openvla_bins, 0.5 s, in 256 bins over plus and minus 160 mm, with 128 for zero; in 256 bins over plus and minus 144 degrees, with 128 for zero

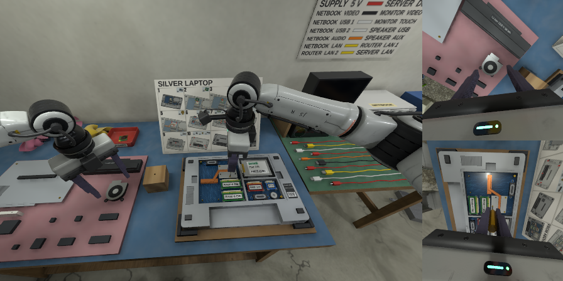R 66 80 500, -1 71 71, 7 -71 71, 17. L -319 137 494, 0 71 71, 66 -53 53, 82. Base. Head 0 45. Camera 1335, 0 -71 -71

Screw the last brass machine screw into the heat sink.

127 124 123 128 96 96 0 128 128 128 128 128 128 164 128 128 128 128 128
